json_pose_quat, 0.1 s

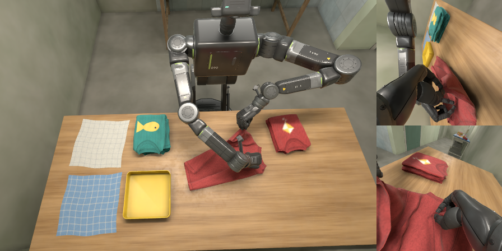R 488 134 29, -32 2 -95, 4 100 1, 0, tips 16 40 123, 16 56 124, 7 45 63, -10 43 56, -22 42 51. L 371 98 135, 52 8 -85, -14 99 0, 0, tips 16 -39 123, 17 -54 124, 7 -45 63, -10 -43 56, -22 -42 51. Base. Camera 782 -191 1074, -42 1 -91, 3 100 -1
{"right": {"position": [0.488, 0.134, 0.029], "rotation": [0.163, -0.018, -0.986, -0.007], "gripper": 0.000, "thumb": [0.016, 0.040, 0.123], "index": [0.016, 0.056, 0.124], "middle": [0.007, 0.045, 0.063], "ring": [-0.010, 0.043, 0.056], "little": [-0.022, 0.042, 0.051]}, "left": {"position": [0.371, 0.098, 0.135], "rotation": [0.275, -0.069, 0.959, 0.021], "gripper": 0.000, "thumb": [0.016, -0.039, 0.123], "index": [0.017, -0.054, 0.124], "middle": [0.007, -0.045, 0.063], "ring": [-0.010, -0.043, 0.056], "little": [-0.022, -0.042, 0.051]}, "base": [0.000, 0.000, 0.000]}

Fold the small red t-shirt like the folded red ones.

{"right": {"position": [0.485, 0.134, 0.025], "rotation": [0.165, -0.017, -0.986, -0.007], "thumb": [0.016, 0.048, 0.120], "index": [0.018, 0.048, 0.121], "little": [-0.021, 0.041, 0.051]}, "left": {"thumb": [0.016, -0.047, 0.120], "index": [0.018, -0.046, 0.121], "ring": [-0.011, -0.043, 0.055]}}
